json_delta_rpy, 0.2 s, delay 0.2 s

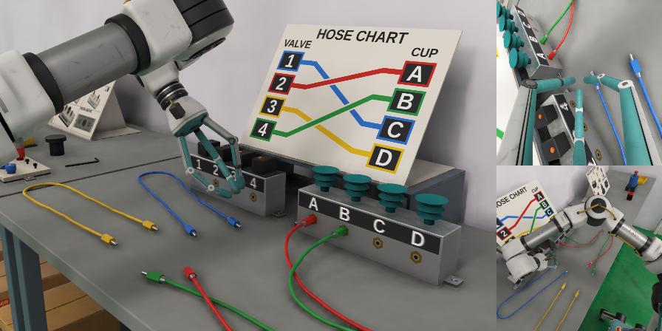R 648 -113 895, 17 -63 -76, -21 73 -65, 18, tips 0 -15 199, 14 8 199, -13 8 200. Base. Camera -21 -803 1230, 69 67 -29, 70 -71 1

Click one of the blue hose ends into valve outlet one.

{"arm": {"position": {"x": -1.1, "y": 1.6, "z": -4.0}, "rotation": {"roll": -0.2, "pitch": 0.0, "yaw": -1.9}, "grip": 0.11}}
